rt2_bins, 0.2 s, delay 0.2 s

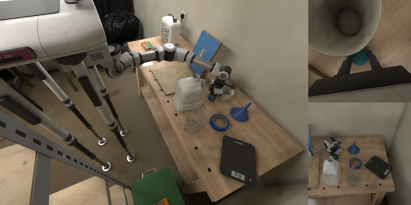R 834 -244 894, 0 -2 -100, -46 -89 2, 46. Camera 222 -635 1624, 23 55 -80, 92 -38 0

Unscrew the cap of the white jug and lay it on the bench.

0 128 128 128 128 128 128 101
